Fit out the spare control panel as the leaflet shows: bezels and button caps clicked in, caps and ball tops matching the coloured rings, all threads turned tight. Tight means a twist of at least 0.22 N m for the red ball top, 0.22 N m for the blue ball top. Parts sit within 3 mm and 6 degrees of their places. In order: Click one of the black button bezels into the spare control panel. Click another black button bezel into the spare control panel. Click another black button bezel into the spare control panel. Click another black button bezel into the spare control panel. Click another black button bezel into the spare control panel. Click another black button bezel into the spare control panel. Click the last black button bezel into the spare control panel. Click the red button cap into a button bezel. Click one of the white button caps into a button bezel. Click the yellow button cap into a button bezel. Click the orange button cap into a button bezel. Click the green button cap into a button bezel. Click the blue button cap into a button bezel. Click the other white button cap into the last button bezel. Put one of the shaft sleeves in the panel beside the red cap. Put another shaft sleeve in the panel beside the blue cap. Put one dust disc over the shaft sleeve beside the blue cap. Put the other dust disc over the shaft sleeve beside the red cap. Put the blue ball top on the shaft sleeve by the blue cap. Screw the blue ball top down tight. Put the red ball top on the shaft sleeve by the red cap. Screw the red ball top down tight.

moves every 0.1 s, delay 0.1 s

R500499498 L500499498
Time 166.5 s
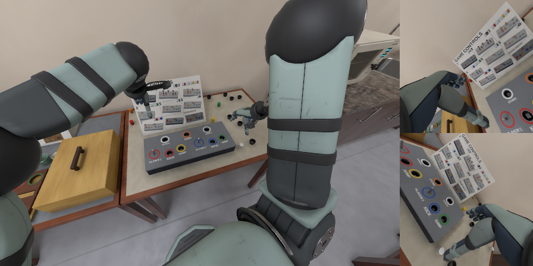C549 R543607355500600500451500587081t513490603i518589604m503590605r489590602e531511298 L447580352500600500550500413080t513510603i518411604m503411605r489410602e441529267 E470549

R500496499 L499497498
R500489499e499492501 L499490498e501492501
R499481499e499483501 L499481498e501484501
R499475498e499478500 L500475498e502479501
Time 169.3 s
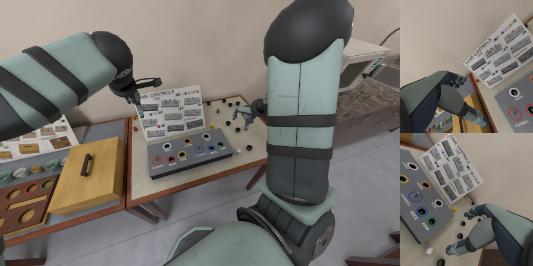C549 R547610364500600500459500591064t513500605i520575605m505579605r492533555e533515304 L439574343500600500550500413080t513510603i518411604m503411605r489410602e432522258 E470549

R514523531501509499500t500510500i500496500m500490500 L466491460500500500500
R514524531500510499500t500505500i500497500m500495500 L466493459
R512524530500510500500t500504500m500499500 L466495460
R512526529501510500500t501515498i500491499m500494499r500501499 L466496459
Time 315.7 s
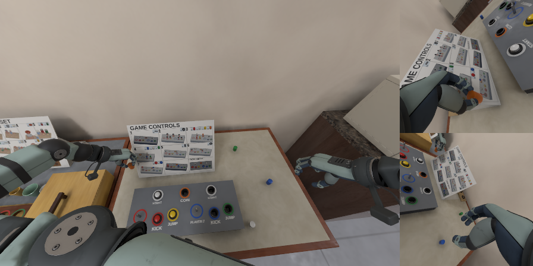C549 R579597291499600499445500584034t512516604i520562605m505562605r492534555e623559214 L419641323501600501414501449016t513476604i520448606m506447605r492464547e375566254 E516549

L548502477500518500500
L548503478500517500500
L549504479500517499500
L549505480500517499500
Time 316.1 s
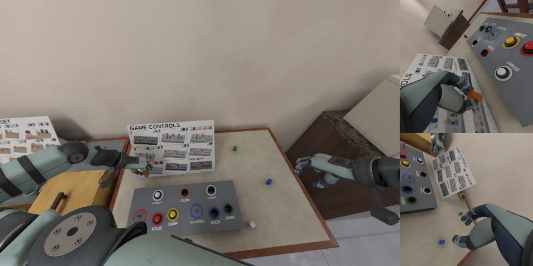C549 R579597291499600499445500584034t512516604i520562605m505562605r492534555e623559214 L442643313500600500403500475016t513476604i520448606m506447605r492464547e376570263 E516549

L550505480500517500500
L550506481500517500500
L549508482500517500500
L547509484500517500500e525525548
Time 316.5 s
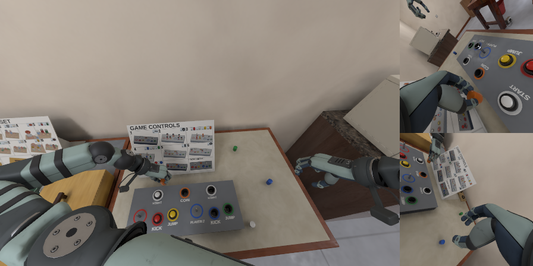C549 R579597291499600499445500584034t512516604i520562605m505562605r492534555e623559214 L460645306500600500400500497016t513476604i520448606m506447605r492464547e379575277 E516549

L544510485500516500500e529527545
L533512488500512499500
L522511492500508499500
L510507495500504500500
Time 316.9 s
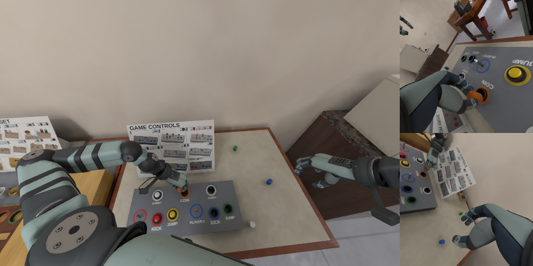C549 R579596291499600499445500584034t512516604i520562605m505562605r492534555e623559213 L479650299500600500402500521016t513476604i520448606m506447605r492464547e392587296 E516549

L502502498
hold
hold
hold
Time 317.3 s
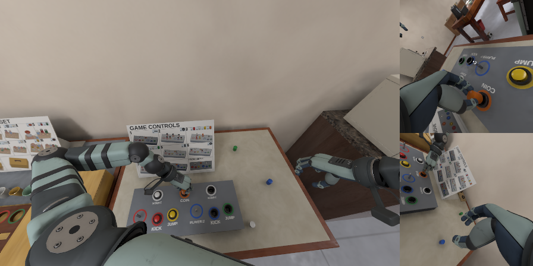C549 R579596291499600500445500584034t512516604i520562605m505562605r492534555e623559213 L481651299500600500403500523016t513476604i520448606m506447605r492464547e393587297 E516549

hold
hold
L499500499
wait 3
L500500500
L500501500
L500503500
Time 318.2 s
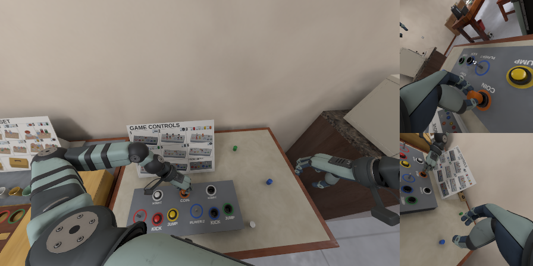C549 R579596291499600500445500584034t512516604i520562605m505562605r492534555e623559213 L480651299500600500403500523016t513476604i520448606m506447605r492464547e393587297 E516549

L500504500
L500505499
L500506499
L499506499
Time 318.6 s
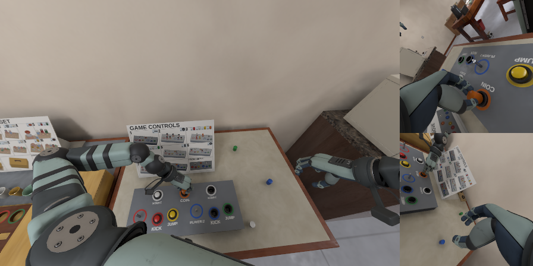C549 R579596291499600500445500584034t512516604i520562605m505562605r492534555e623559213 L481653299500600500403500523016t513476604i520448606m506447605r492464547e393588297 E516549

L499505499
L500505499
L500506499
L500506499
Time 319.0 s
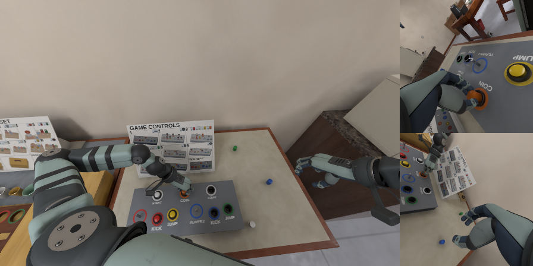C549 R579596291499600500445500584034t512516604i520562605m505562605r492534555e623559213 L481656299500600500403500523016t513476604i520448606m506447605r492464547e394589298 E516549

L499505499
L499504499
hold
hold
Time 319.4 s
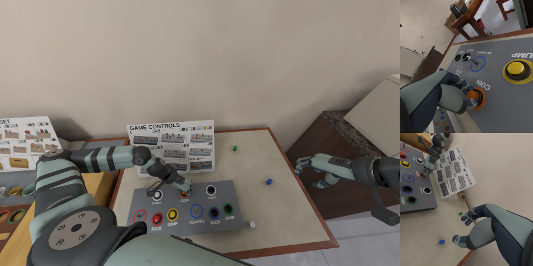C549 R579596291499600500445500584034t512516604i520562605m505562605r492534555e623559213 L481658299500600500403500523016t513476604i520448606m506447605r492464547e394590297 E516549

Lt501482494m499509496r500499500
Lt500491498i499505499m500504499
L500500499t501500500i500499500m501500500r500501500
L500500500t500501500m500499500r500501500
L499500500
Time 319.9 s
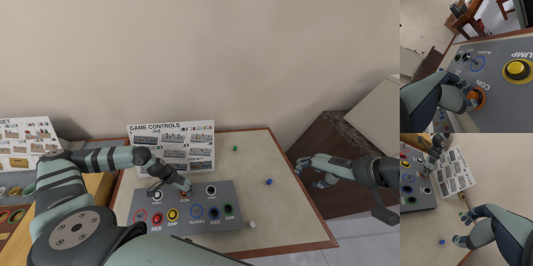C549 R579596291499600500445500584034t512516604i520562605m505562605r492534555e623559213 L481658299500600500403500523019t513478605i520447606m506446606r492465547e394590297 E516549

L499498500t500500499i500499500m500499500
L499495500t500501500i500498500m500498500
L499492499t500505500i500494500m500494500r500500501
L498491499t500507500i500491499m500492499r500501504
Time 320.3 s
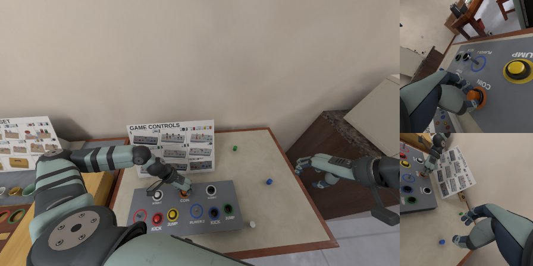C549 R579596291499600499445500584034t512516604i520562605m505562605r492534555e623559213 L480657300500600500403500523023t513479605i520444606m505443606r492465547e393589297 E516549

L490494501t500505500i500493500m500494500r500501506
L482498504t500502500r500501506
L484505503i500499500r500500505
L493509500r500500503
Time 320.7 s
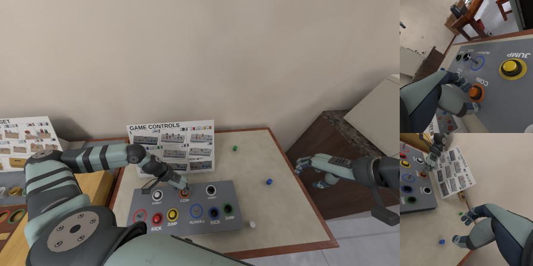C549 R579596291499600500445500584034t512516604i520562605m505562605r492534555e623559213 L476655301500600500403500523034t513484604i520437606m506437605r492466553e391587295 E516549

L498510499i500501500
L499509500
L498509500
Li500499500
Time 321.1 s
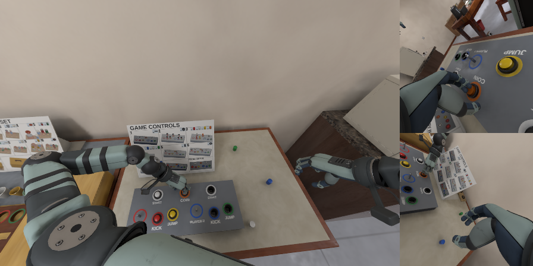C549 R579597291499600500445499584034t512516604i520562605m505562605r492534555e623559214 L476657301502600500403502523032t513484605i520440605m505440605r492466555e390587294 E516549

L497508500500500502500i500498501
hold
Li500497501m500497501
L497508500
R499499501m500501500 L497507500m500496501
R496497510500501500500 L497503500i500496501
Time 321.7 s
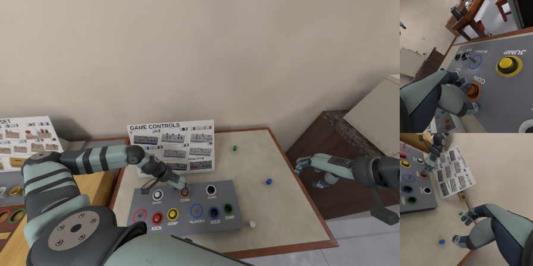C549 R579597291499600500445500584034t512516604i520562605m505562605r492534555e623559214 L476657301502600500403502524032t513484605i520439605m505439605r492466555e390587294 E516549

R492498521500502500500 L498497500
R488506534500503500500 L498487501500497501500m499497501
R486515542500504500500 L498475503501494501500i500500501m500500501
R485521544501504500500 L496468504501492500500i500502500m500502500e493489492
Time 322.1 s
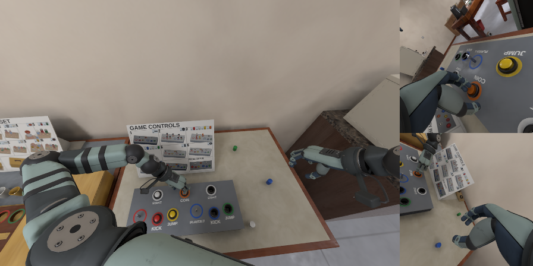C549 R576598302499600499448500585034t512516604i520562605m505563605r492534555e621550225 L475654301500600499402501520036t513484605i520436606m505436606r492466555e389584292 E516549

R485524544501504500500 L495467507500491500500
R485527544501504500500 L493467509500490500500
R486529544501505500500e486501548 L493468511500490500500
R486531543501505500500 L492469511500490500500
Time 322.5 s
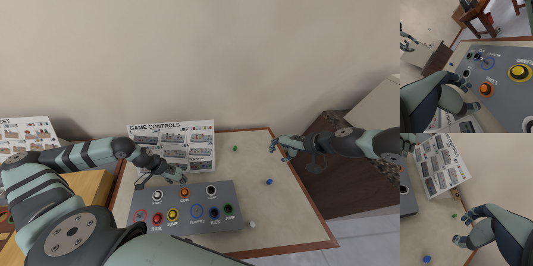C549 R571607319499600499452500588034t512516604i520562605m505563605r492534555e617546239 L473641304500600500400500509034t513484605i520438606m505438606r492466555e386580289 E516549

R486531542501504500500 L492469512500491500500
R487532541501504500500 L492468512500491500500
R487534540501504500500 L492469513500490500500
R488535538501504500500 L492469512500490500500
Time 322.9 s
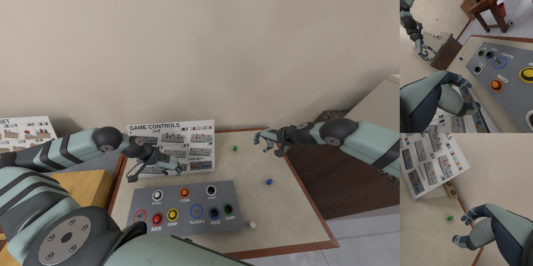C549 R565622339500600499459501591034t512516604i520562605m505563605r492534555e607550263 L469627310500600500400500493034t513484605i520438606m505438606r492466555e383574285 E516549

R488536537501505500500 L492469513500490500500
R489538536501505500500 L492469512500490500500
R490539535501504500500e473532533 L493469512500491500500
R491542533501504500500 L493469512500491500500
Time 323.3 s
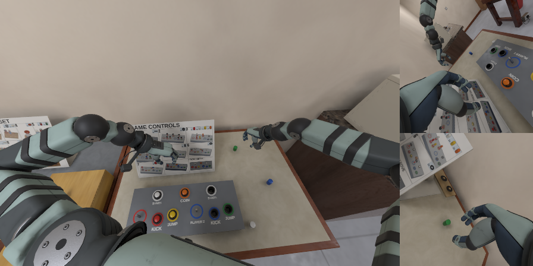C549 R560638355500600499465501594034t512516604i520562605m505563605r492534555e596561277 L466614316500600500402500478034t513484605i520438606m505438606r492466555e383571284 E516549

R491543530501504500500 L493469512500491500500
R493544524501504500500 L493470510500491501500
R495543518501504500500 L494472509500491501500
R498537510501503500500 L496478507500493500500
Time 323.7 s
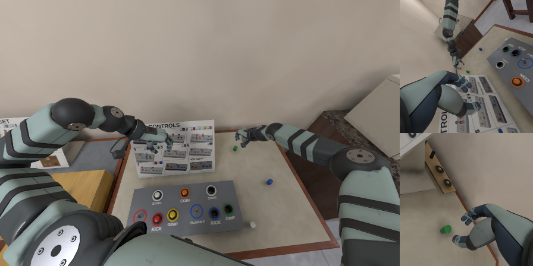C549 R556657367500600500470500595034t512516604i520562605m505563605r492534555e584575286 L462601321500600500406500465034t513484605i520438606m505438606r492466555e385568286 E516549

R499527504501502500500 L497485504500495500500
R500514500 L499492501
R501504499500501500500
hold
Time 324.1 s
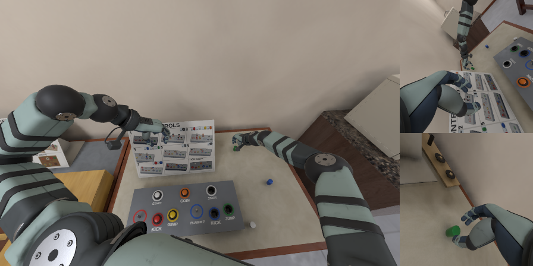C549 R555666369500600500472500596034t512516604i520562605m505563605r492534555e581581288 L461596323500600500409500459034t513484605i520438606m505438606r492466555e385567287 E516549

hold
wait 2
R502499498 L502499498
hold
hold
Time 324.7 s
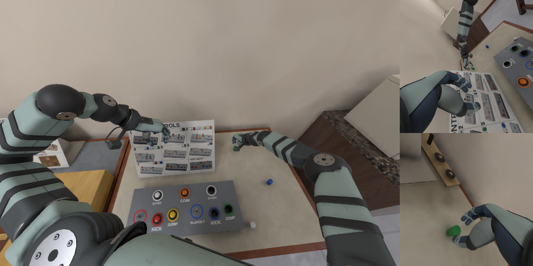C549 R556666369500600500473500596034t512516604i520562605m505563605r492534555e581581288 L461596323500600500409500459034t513484605i520438606m505438606r492466555e385567287 E516549

hold
R500504499t500501500i500498500m500499500
R500509499t500505500i500495500m500495500
R500511499i500495500
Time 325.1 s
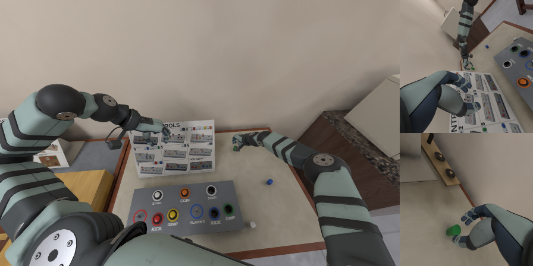C549 R556668369500600500473500596031t512517604i520560605m505562605r492534555e580582288 L461596323500600500409500460034t513484605i520438606m505438606r492466555e385567287 E516549

R501508498t500504500i500495500m500495500
R501504498t500504500i500495500m500495500
Rt500504500i500495500m500496500
Rt500504500i500495500m500495500
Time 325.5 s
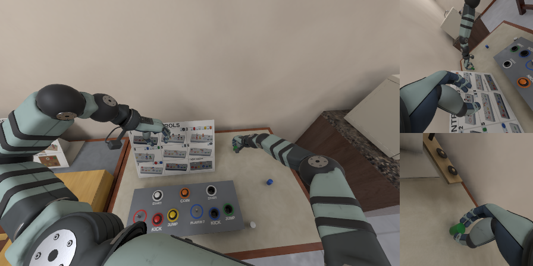C549 R556671369500600500473500596020t512522605i520555606m505555605r492534555e579584288 L461596323500600500409500459034t513484605i520438606m505438606r492466555e385567287 E516549

Rt500499500i500499500m500495500
hold
Rt501506499i499496499m500499499
Rt501514497i499493498m500498498r500500498
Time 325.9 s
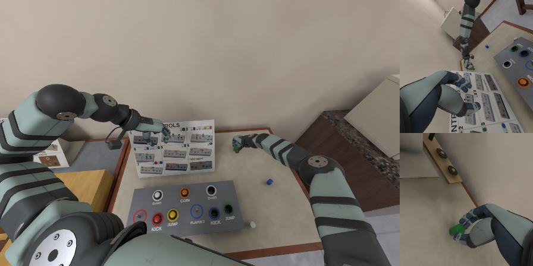C549 R556671369500600500473500596020t512520605i520553606m505552605r492534555e579584288 L461596323500600500409500459034t513484605i520438606m505438606r492466555e385567287 E516549

hold
R500498498t501514496i499492498m500495498r500500497
R499490495500497500500
R498480490500493500500t502514496r500500498
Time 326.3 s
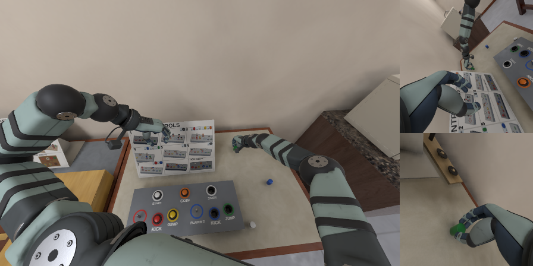C549 R555669369500600500471500596017t512524604i521553606m505553605r492534553e580583288 L461596323500600500409500459034t513484605i520438606m505438606r492466555e385567287 E516549

R496472477500488500500i498491497m500494498r500500498e525478490
R492471463500483500500r500500498e532474485
R489474455501481500500t502515496i498490497r500500498
R487479452500481500500t503517494i498490496m500493497r500500498
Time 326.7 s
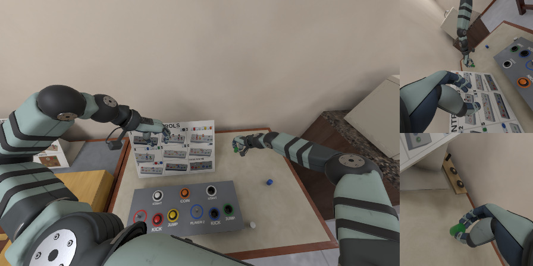C549 R552659356501600501451500587016t512524604i520553606m505553605r492534550e592572282 L461596323500600500409500460034t513484605i520438606m505438606r492466555e385567287 E516549

R486482451499481501500t503518494i498489496m500492497r500501498
R486485450499481501500r500501498
R486487449500481500500e518486482
R486488448500481500500r500501499e517489482
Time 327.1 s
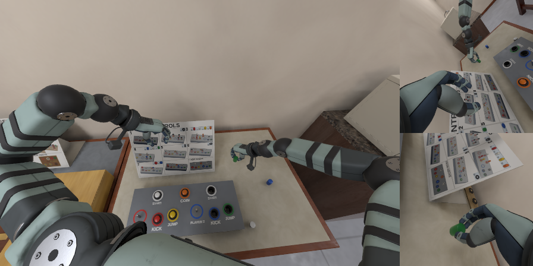C549 R546652336500600501429500571016t512524604i520553606m505552605r492535548e601564274 L461596323500600500409500459034t513484605i520438606m505438606r492466555e385567287 E516549

R487490448499481500500
R486492449499480500500
R485493448499480500500
R486494448500481501500
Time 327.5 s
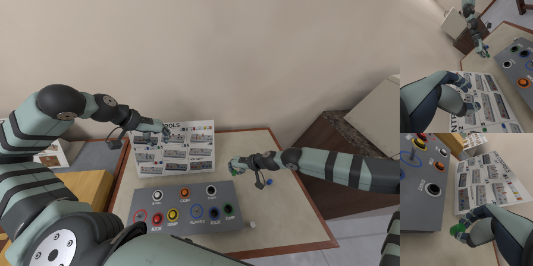C549 R540649317500600500414500551016t512524604i520553606m505552605r492536547e605560269 L461596323500600500409500459034t513484605i520438606m505438606r492466555e385567287 E516549

R486496449500481501500e509498489
R486498449499481500500
R487502451499482500500
R488505455500483500500
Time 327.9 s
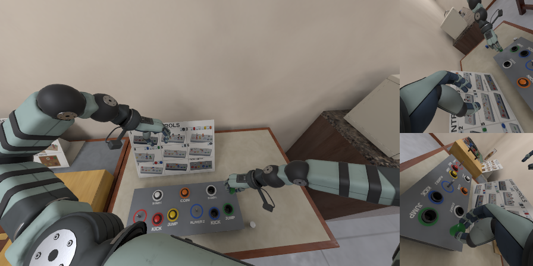C549 R533647294500600500403500523016t512524604i520553606m505552605r492536547e608558265 L461596323500600500409500459034t513484605i520438606m505438606r492466555e385567287 E516549

R491510465500486500500
R494512477500490500500
R497508489
hold
